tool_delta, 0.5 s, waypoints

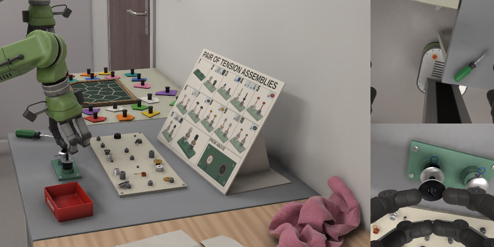R -252 524 1332, 20 97 14, -57 0 82, 19, tips 18 -17 131, 18 18 131, -18 6 130, -18 -6 130. L -401 386 1689, 0 100 0, 48 0 -88, 126, tips 18 74 147, 18 -74 147, -18 -74 147, -18 74 147. Base. Camera 587, 1 32 95, 100 -2 0

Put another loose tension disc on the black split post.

R505500518500500500485t500504499i500495498m500498499r500502499 L500500500 B500500500
